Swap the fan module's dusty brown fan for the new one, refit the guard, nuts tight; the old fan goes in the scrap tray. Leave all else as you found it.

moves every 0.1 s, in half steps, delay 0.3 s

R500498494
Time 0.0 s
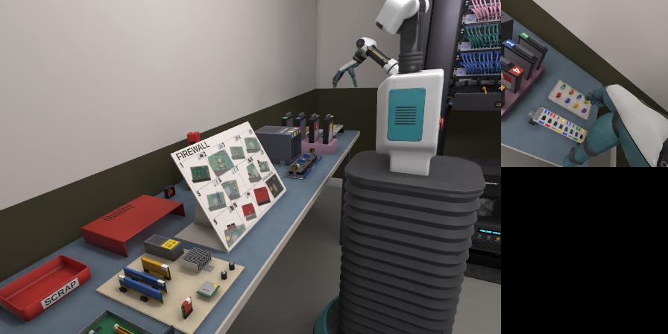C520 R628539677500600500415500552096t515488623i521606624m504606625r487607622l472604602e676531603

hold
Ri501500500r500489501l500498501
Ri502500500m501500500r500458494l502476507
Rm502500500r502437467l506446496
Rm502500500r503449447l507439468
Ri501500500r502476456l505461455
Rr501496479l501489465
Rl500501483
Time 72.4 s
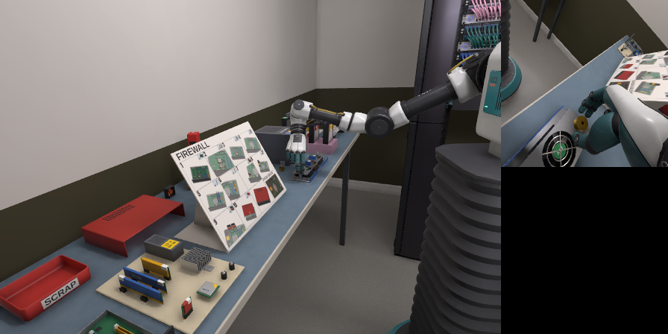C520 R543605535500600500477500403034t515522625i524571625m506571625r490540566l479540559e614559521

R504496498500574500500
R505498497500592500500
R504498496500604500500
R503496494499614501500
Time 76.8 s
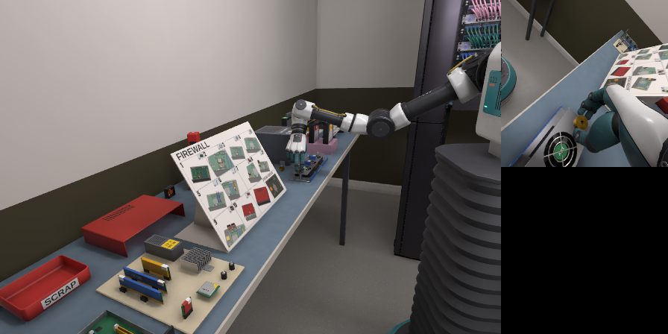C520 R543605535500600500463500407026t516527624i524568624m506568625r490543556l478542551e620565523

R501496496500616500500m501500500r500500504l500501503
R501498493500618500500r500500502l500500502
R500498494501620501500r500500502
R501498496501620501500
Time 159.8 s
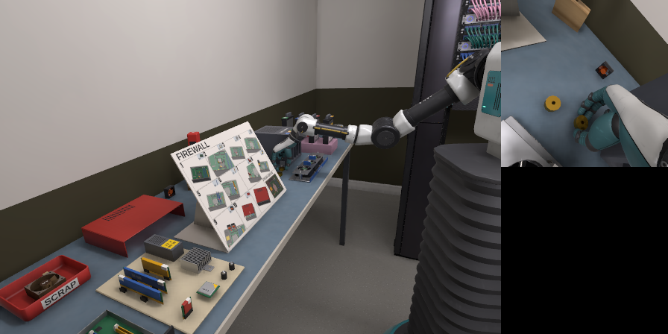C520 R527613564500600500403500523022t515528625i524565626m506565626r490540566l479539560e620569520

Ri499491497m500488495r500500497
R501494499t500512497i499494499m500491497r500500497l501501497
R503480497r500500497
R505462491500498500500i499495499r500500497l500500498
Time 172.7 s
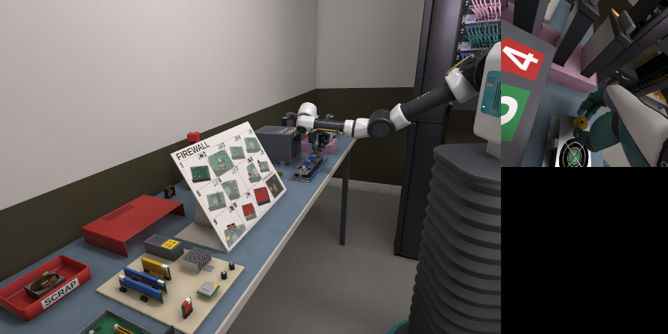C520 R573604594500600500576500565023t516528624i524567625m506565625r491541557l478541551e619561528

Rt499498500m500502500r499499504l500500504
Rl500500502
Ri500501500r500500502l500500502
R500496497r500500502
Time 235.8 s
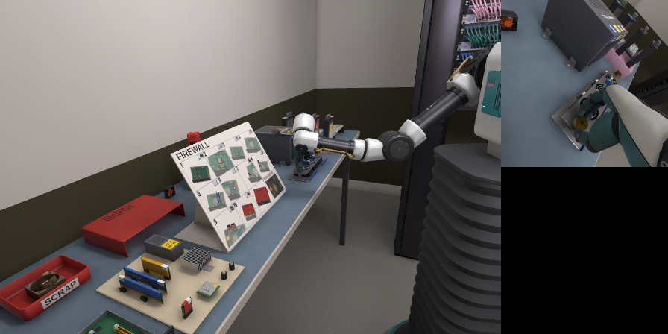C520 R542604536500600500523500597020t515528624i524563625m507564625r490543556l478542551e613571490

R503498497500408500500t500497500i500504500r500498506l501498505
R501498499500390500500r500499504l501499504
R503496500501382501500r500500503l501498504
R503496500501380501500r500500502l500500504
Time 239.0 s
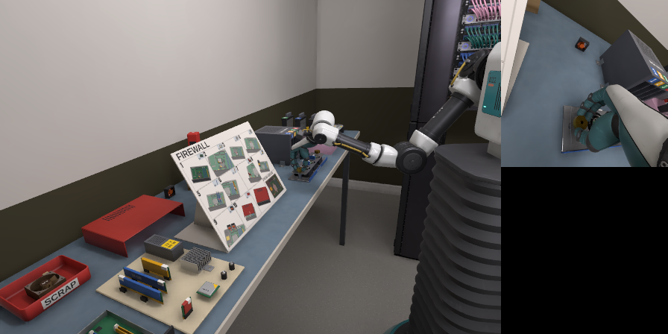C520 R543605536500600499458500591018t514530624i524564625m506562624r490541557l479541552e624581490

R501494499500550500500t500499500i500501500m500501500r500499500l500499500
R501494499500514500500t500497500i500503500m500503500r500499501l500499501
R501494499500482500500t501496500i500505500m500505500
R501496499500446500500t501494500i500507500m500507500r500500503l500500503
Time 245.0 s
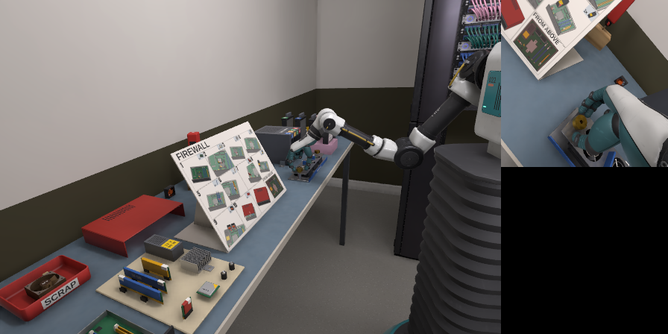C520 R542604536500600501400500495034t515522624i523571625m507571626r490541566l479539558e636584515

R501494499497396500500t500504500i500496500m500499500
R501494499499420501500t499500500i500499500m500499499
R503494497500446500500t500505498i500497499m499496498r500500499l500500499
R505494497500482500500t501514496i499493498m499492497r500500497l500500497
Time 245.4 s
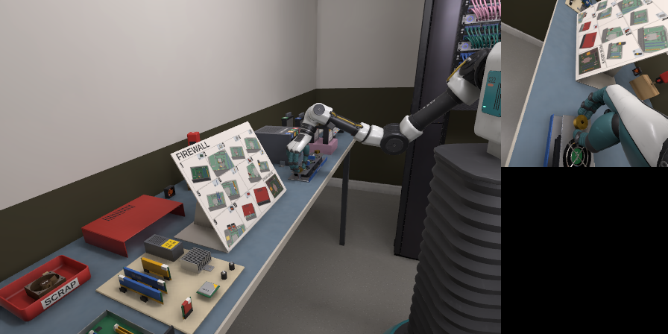C520 R542605536500600500435500424023t515527624i524566626m507565626r490541566l479539559e624570524

R504494498500514500500t502521493i498489496m499489496
R506496500500550500500t501515496i499492498m500493498r500500497
R504496498500580500500t502513496i499493498m500493497r500500497l501501498
R504496498500602500500t502515495i499491497m500492496r500500497l501501498
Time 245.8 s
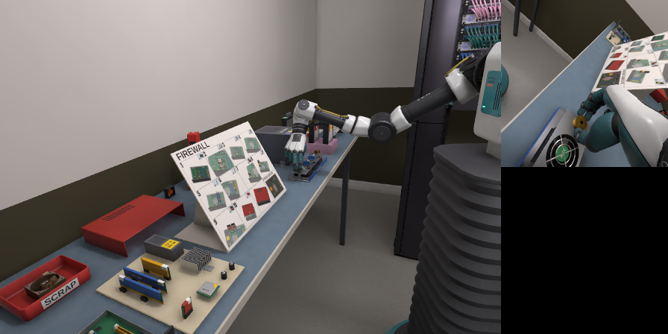C520 R542604536500600500460500409019t515530624i524565625m506563625r490541565l479539557e620566524

R503496497500616500500t503517494i498490497m500490496r500500497l501501498
R503496497500616500500t503517494r500500497l500500498
R501496496501618501500m500489496l500500498
R501496496501616501500i498489497r500501497l500500498
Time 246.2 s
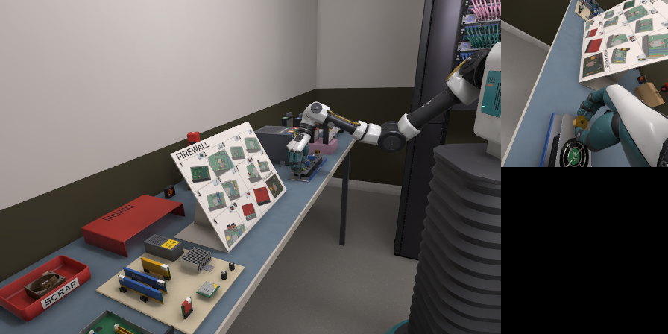C520 R543605536500600500416500445018t514532623i524565625m506564625r490541561l479540555e633579521

R501496496500616500500
R501496499500616500500
R501496499501620499500r499501499l500501499
R500496497501622499500
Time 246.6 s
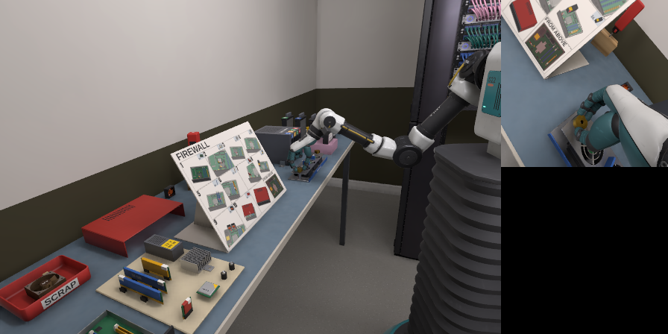C520 R543605536499600500403500523018t515531623i524565625m506564625r490541558l479540552e635587504

R500496497501620499500
R500494497501614499500t502519494i498490497m500491496r500501499
R501494499501606499500t502518494i498491497m500492496
R501494499501586501500t501509498i499496499m500496499
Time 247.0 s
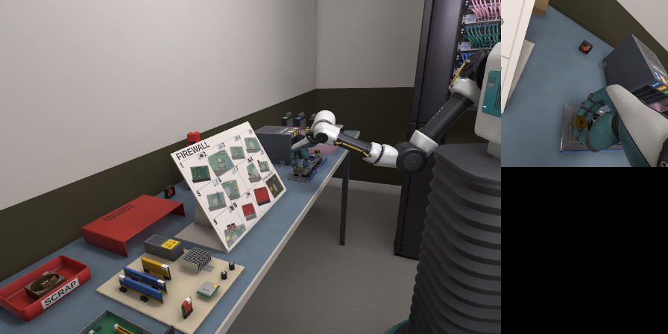C520 R542605536500600499453500588018t515530624i524564625m506563625r490542557l478541551e625582490

R501494499501558501500t501500500i500501500m500501500r500499500
R501494499500526500500t500498500i500503500m500503500
R503496497500492500500t501496500i500505500m500504500
R501496499500456500500t501495500i500506500m500507500r500499502l500499501
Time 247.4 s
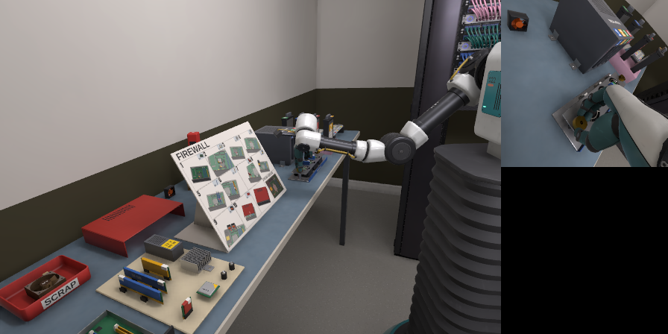C520 R542605536500600500518500598019t514529624i523564625m506563625r490543556l478541551e613572489

R503498497500424500500t501494500r500499506l500499503
R503496497500402500500t500497500l500499503
R504498498500388500500l501499506
R503496500500382500500r500500502
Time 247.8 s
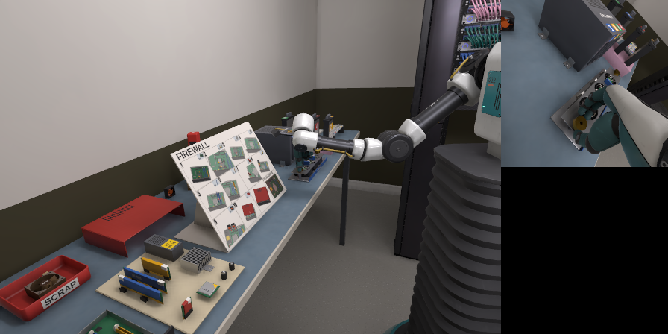C520 R542604536500600500505500600030t515525624i524570625m506569625r490541557l478541552e618576489

R503496500500380500500r500500502l500500503
R501496499501382501500r500500502l500500502
R501496499501382501500r500500502
R500496497500384500500r500500502
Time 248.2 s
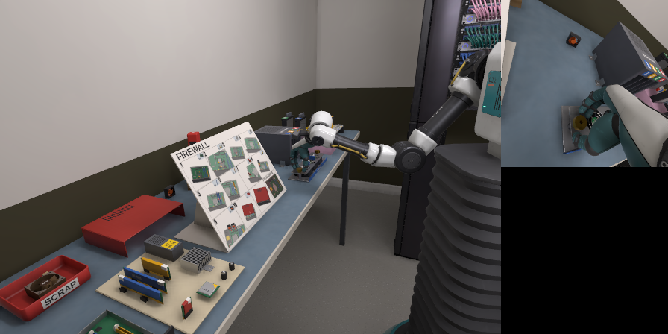C520 R543604536500600500433500575034t515522624i524571625m506571625r490540563l479539558e631586496

R501496499499386499500
R501496499497386500500t500504500i500496500m500496500
R501496499497384500500
R501496499497384500500i500496500m500496500
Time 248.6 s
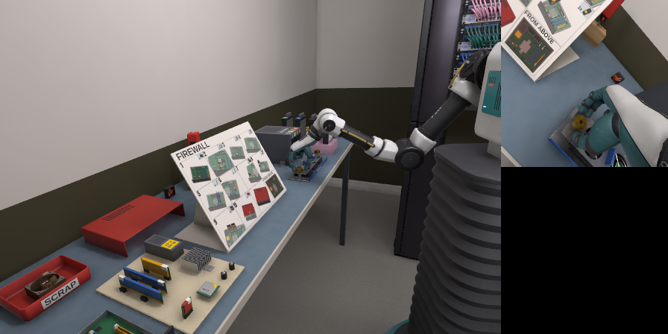C520 R542604536500600501400500502034t515522624i524571625m506571625r490540565l479539559e635584513

R501494499499390499500t500503500i500496500m500496500
R501494499499408499500t500503500i500496500m500496500
R503494497499436501500i500501500m500501500
R505494497499462501500t500503500i500501500m500502500
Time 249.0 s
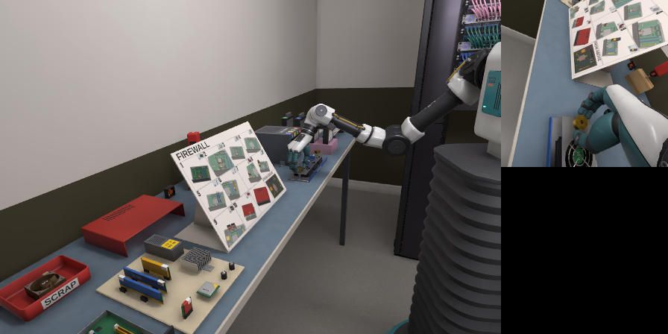C520 R542605536500600501429500429026t515526624i524567625m506567625r490540566l479539559e625572524

Ri500497499m500498499
R503496497t501511497i499492498m500493498r500500498l500500498
Rt502517494i499489497m499489496r500500497
R501496499501500499500t502517494m499491497l501500497
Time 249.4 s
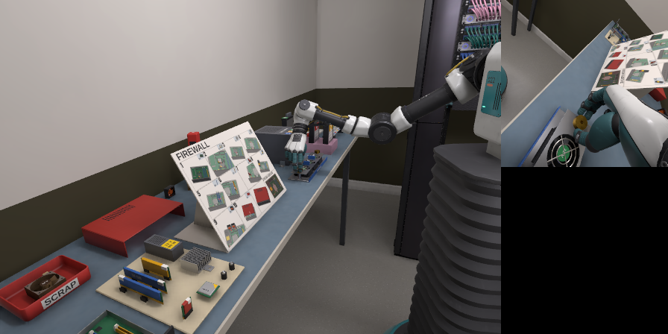C520 R542604536499600500464500407023t515529624i524567625m506567625r490540566l479539559e618564524

Rt502518494m500491497r500500497
Ri498490497m500491497r500500497l501501498
R501496499500502500500t502518494l501500498
R501496499500512500500r500500497l500500498
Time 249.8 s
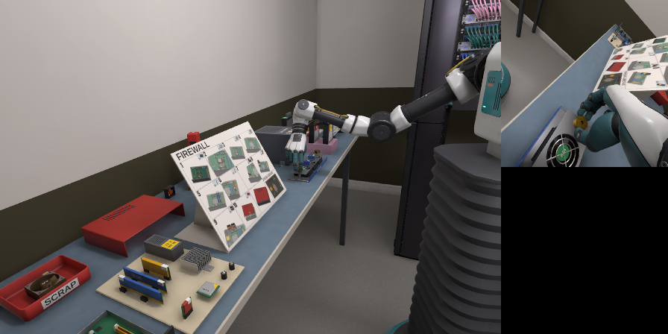C520 R542604536500600500464500407018t515530623i524564625m506564625r490540563l479539557e617564523

R501496499500528500500t503519494m500491497l500500498
R501496499501556501500t503520493r500501497l500500498
R501496499501582501500i498489497m500490496l500501498
R501496499501602501500
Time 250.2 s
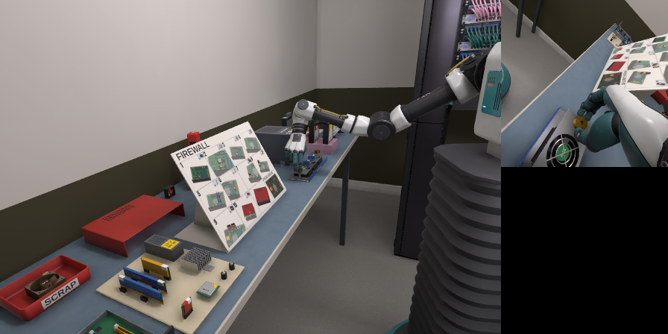C520 R542604536500600500459500409018t515530624i524564625m506564625r490540560l479540554e620566524

R501498499500614500500m499490496r499501498l500501499
R501498499500616500500
R501496499500616500500
R501496499500616500500r500502499l500501499
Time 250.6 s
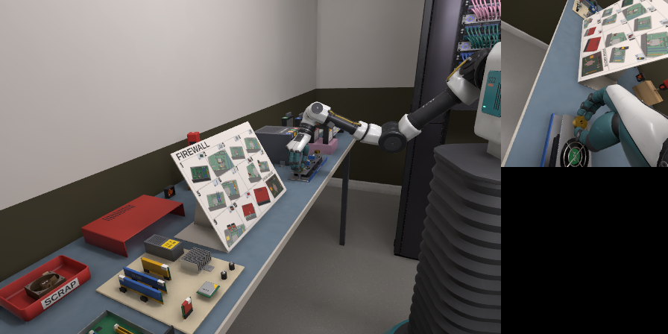C520 R542604536500600501415500447018t516531623i524564625m507564625r490541557l479541552e633579521

R501496499500616500500t501519494i499489497
R501498499501616499500
R500498500501620499500
R500496500501622499500t503517494i498491497m500492497
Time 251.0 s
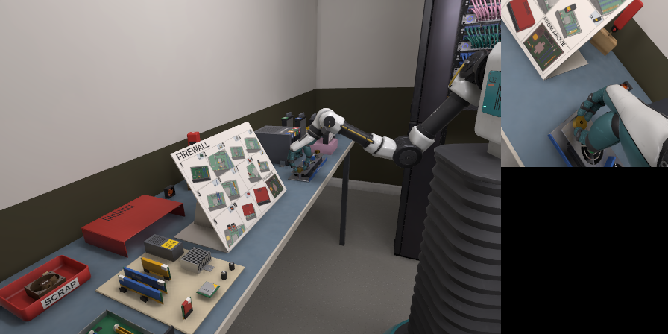C520 R542604536500600499403500526018t515530624i523564625m506563625r490543556l478542551e635587504

R501496499501620499500t504517495i498493498
R501496499503614500500t504516495m500493497
R503496500503606500500t504514496i499494498m500494498
R503496500501584499500t502507498i500497499m500497499
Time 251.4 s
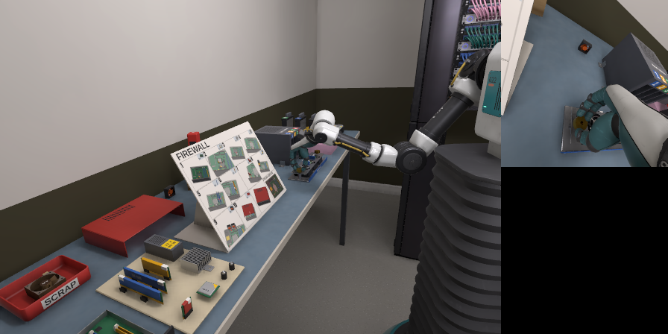C520 R542604536500600499454501589018t513530624i524563625m506563625r490543556l478542551e624582490

R503496500501556499500t501500500i500501500m499500500
R503496500500522500500t501498500i500503500m500502500
R503496500500490500500t501496500i500505500m500504500
R501496499499454501500t502495500i500507500m500507500r500499502l500499501
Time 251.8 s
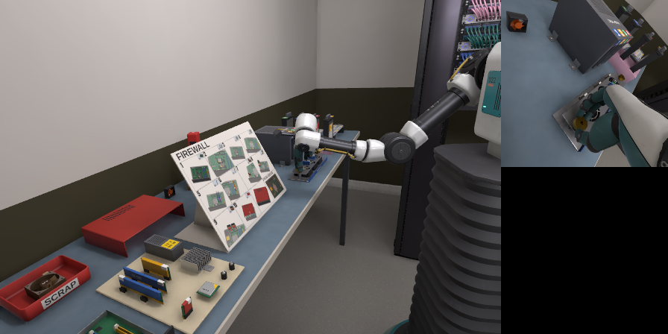C520 R542604536500600500519500598019t512529624i524562625m507564625r490543556l478542551e613571490

R503496497500422500500t502495500r500498506l501498505
R503498497500398500500t502497500m500503500r500498504l500498504
R503496497500388500500t501499500r500497504l501498504
R503496500501382501500r500498504l501499504
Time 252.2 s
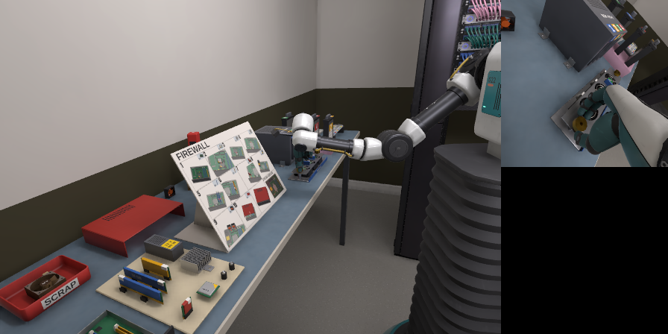C520 R542604536500600500504500600030t513524624i524569625m506570625r490543557l478541551e618576489

R503496500501380501500
R503496500501380501500
R501496499500384500500r500500502l500500502
R500496497500384500500
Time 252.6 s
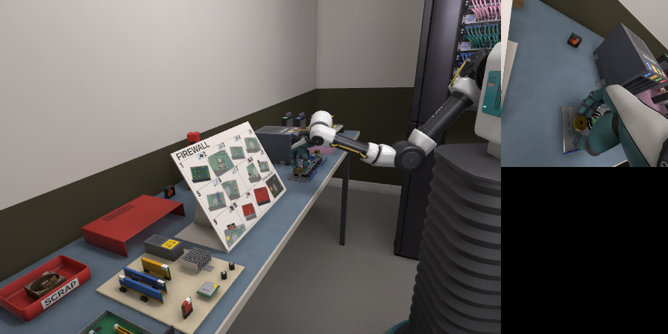C520 R542604536500600500432500573034t515522624i524571625m506571625r490539563l479539557e631586496

R501496499499384499500r500501501
R501496499499382499500t500504500i500496500m500495500r500501501
R501496499497380500500
R501496499497386500500i500496500m500495500
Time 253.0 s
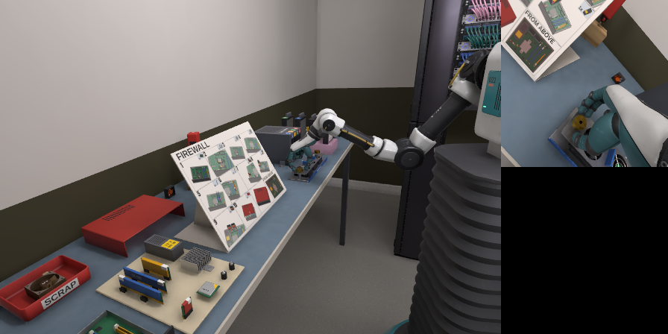C520 R542604536500600501400500501034t515522624i524571625m506571625r490539565l479539560e635584514

R501494499497394500500t500503500i500496500m500495500
R501494499497412500500t500503500i500496500
R503494497500438500500i499501500
R505494497500464500500t500503500m500501500
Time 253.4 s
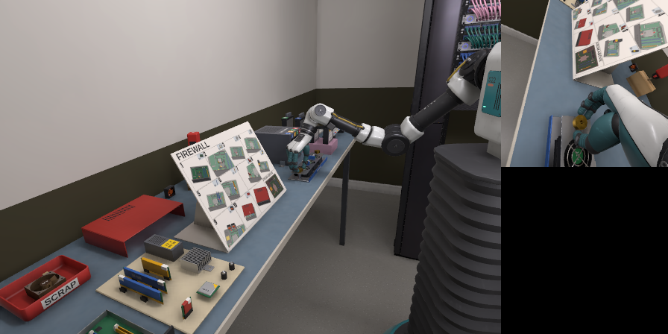C520 R542605536500600501431501428026t515525624i524567625m506566625r490540566l479539560e625571524

R505494497500484500500t500499500i499499500m500499500
Rt501505499i500495499m500496499r500500499l500500499
R504496498t501510497i500492498m500493497r500500497l501500497
Rt501514496i499491498m500491496
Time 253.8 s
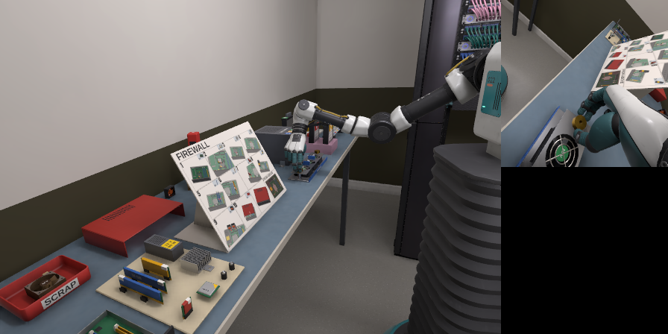C520 R542604536499600500464500407022t515528624i523567625m506564626r490540566l479539560e617564524

R503496500501504499500t502518494i498490497m499489495r500500497
R503496500501514499500t503527489i498486495m499485493r500500497l501500497
R504496498500530500500t503529489i498484495m499484493
R503496500500552500500t503521493i498488497m500488495r500500497
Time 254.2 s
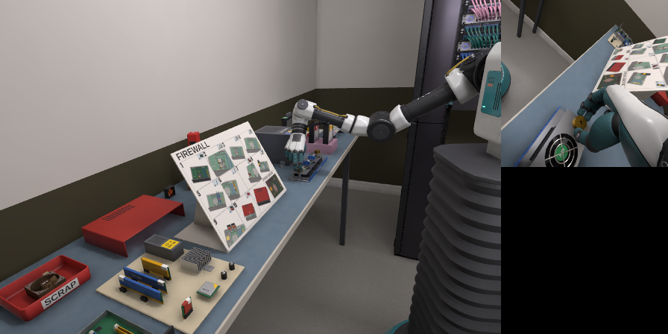C520 R542604536499600500464500407018t515530623i524564625m506563625r490540563l479539557e617564523

R503496500500566500500t504521492i497488496m500487494r500500497l500500498
R501496499501568501500t506524490i497486495m500485493l500500498
R501498499501560501500t507526489i497485494r500501498l500501498
R501498499500544500500t509525490
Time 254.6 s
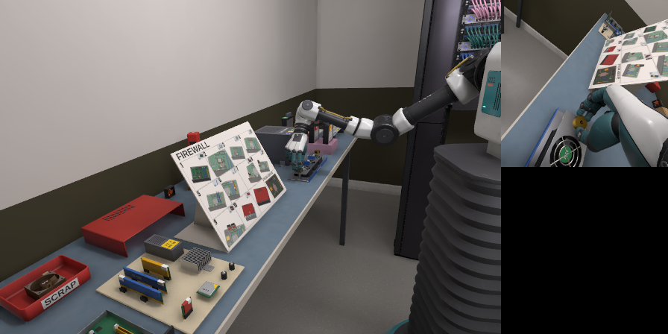C520 R542604536500600500442500419016t512532623i525564625m506563625r490540560l479539555e625571524

R501498499500530500500r499501498l500501499
R501498499500520500500
R501496499500518500500t510523491i497486495r499501499l500501499
R501496499500518500500
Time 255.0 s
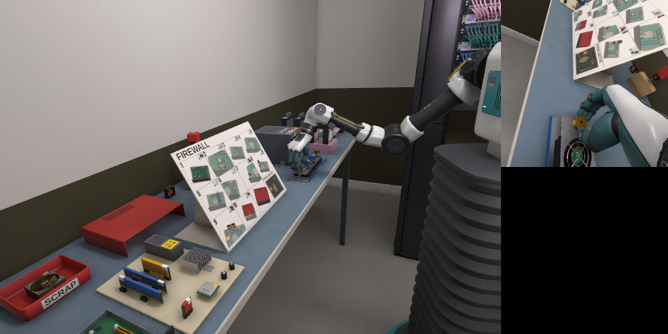C520 R542604536500600500416500445015t511533623i524563625m506563625r491541558l479540552e632578522

R503498500501520501500t511522491i497487495r500502499l500501499
R503498500501520501500
R501498499500520500500
R501498499500520500500t511523491i497486495
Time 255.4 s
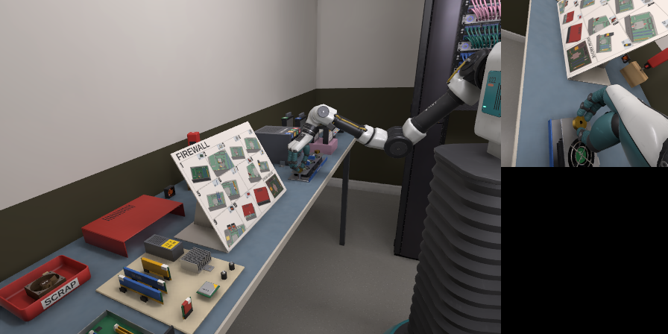C520 R542604536500600500410500456015t511532623i524563625m506563625r490541557l478541551e633580521

R501496499500496500500
Rt511525490
R501496499500494500500
hold
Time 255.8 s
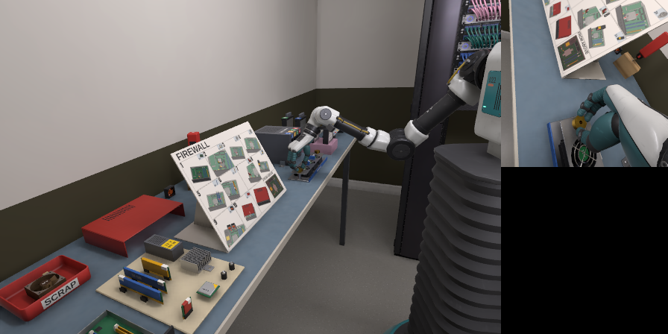C520 R542604536500600500405500468016t512532623i524564625m506562625r490543556l478542551e634581519

hold
Rt507519494i498488497m500490496
Rt502506499i499496499m500497499
Rt500499500i500501500m500501500
Rt500497500i500503500m500503500
Rt501496500i500505500m500505500
R503496497t502492501i500508500m500509500r500500503l500499504
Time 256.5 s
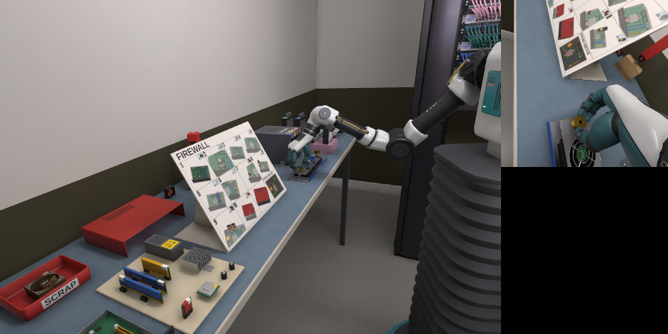C520 R542604536500600500407500463017t514531623i523565625m506562625r490543556l478542551e634580520

Ri500505500m500508500r500499504l500499503
Ri500502500m500505500r500498507l501498506
Rm500501500r500499504l500500503
Rr500501503l500500503
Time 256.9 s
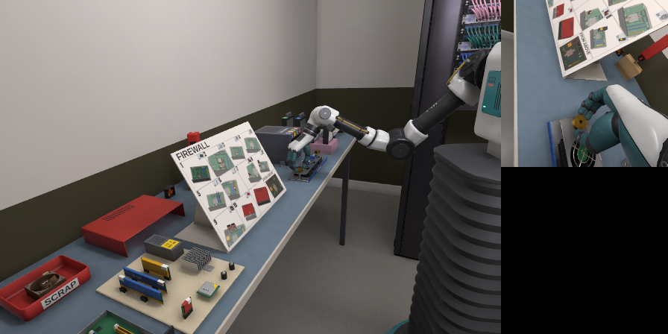C520 R542604536500600500407500463031t515525624i524572625m506569625r490543557l478541553e634580520

Rr500500502l500500502
Rr500500502
hold
Rr500499501l501500501
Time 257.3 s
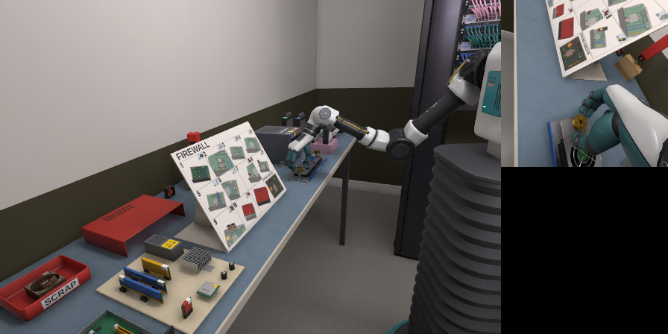C520 R542604536500600500407500463035t515522624i523572625m506572625r490541564l478540558e634580520

Rr500499501
hold
R501490499r500500501l500499501
R501478499r500500501
R504466496t500488500i500512500m500512500
R509460492t500476500i500524500m500524500
R523460486t500468499i500528500m500532500
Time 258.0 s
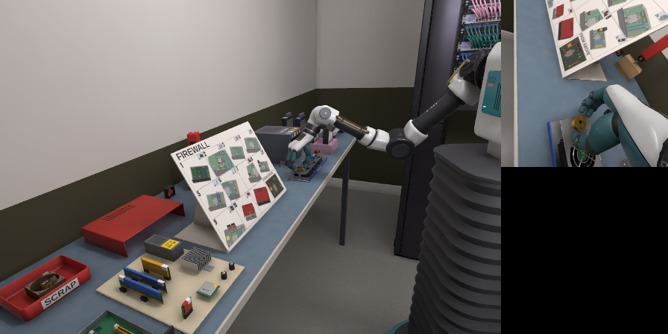C520 R542603536500600500407500463035t515522624i523572625m506572625r490540566l479539559e634580520

R540460479i500519499
R556462470i500510499
R572462462i500505499
R574466459
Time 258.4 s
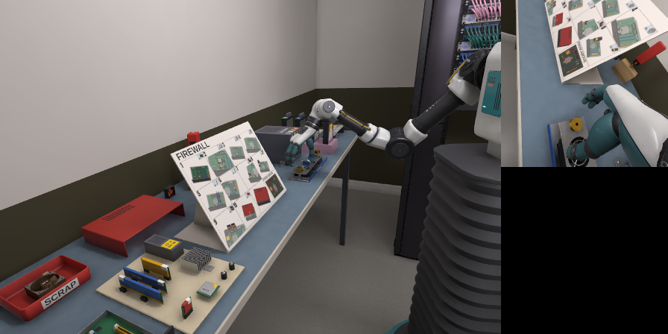C520 R546595534500600500407500463096t515491624i524601626m506603626r490540566l478539560e636581522

R566472462
R551478470
R537484477
R527488484
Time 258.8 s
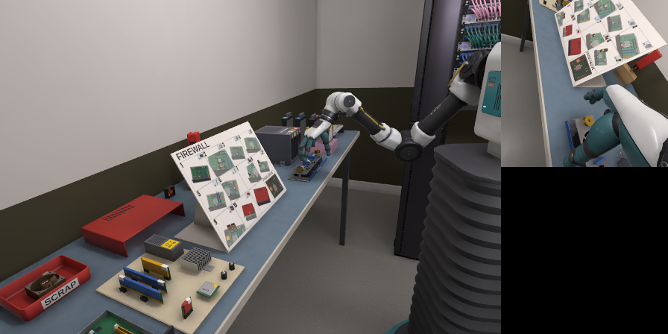C520 R560589527499600501407500463096t515488623i524605625m506606625r490540566l478539560e646585524

R518492489
R509494492
hold
hold
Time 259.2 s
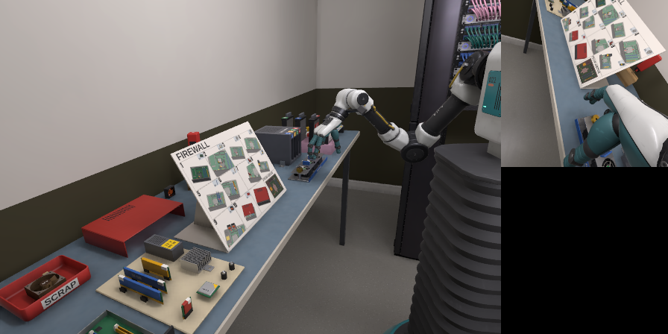C520 R566587524500600501407500463096t515488623i524605625m506606625r490540566l478539560e651586526

hold
hold
hold
hold
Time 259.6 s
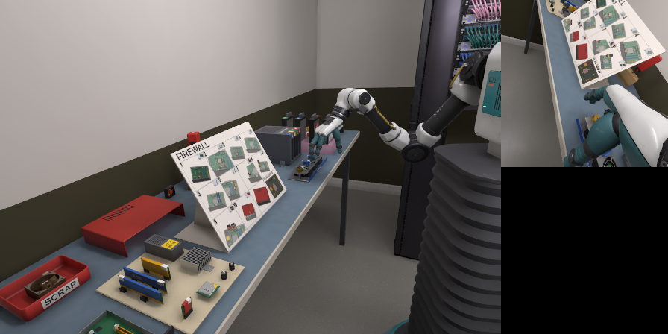C520 R567587523500600500407500463096t515488623i524605625m506606625r490540566l478539560e651586526

R500498497
hold
hold
R500496497
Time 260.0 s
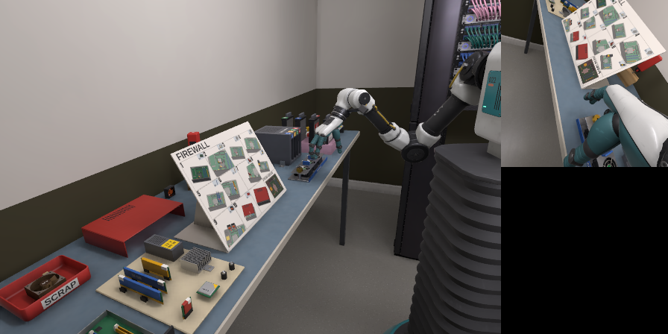C520 R567587523500600500407500463096t515488623i524605625m506606625r490540566l478539560e651586525

hold
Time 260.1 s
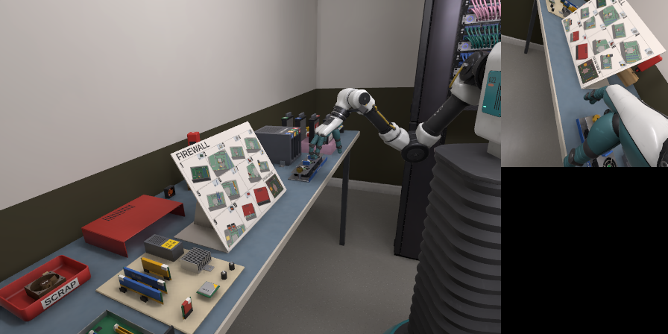C520 R567587523500600500407500463096t515488623i524605625m506606625r490540566l478539560e651586525

hold
hold
hold
hold
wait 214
done
